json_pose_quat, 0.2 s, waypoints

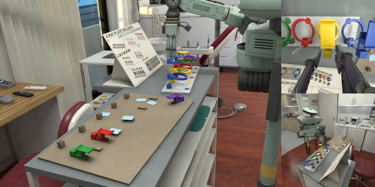R 674 -108 155, 4 1 -100, -46 89 -1, 36. Base. Camera -137 894 468, 67 -64 -37, -71 -70 -7
{"arm": {"position": [0.674, -0.108, 0.155], "rotation": [0.022, -0.235, 0.972, 0.000], "gripper": 0.036}, "base": [0.000, 0.000, 0.000]}

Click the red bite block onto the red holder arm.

{"arm": {"position": [0.673, -0.107, 0.179], "rotation": [0.021, -0.235, 0.972, 0.001]}}
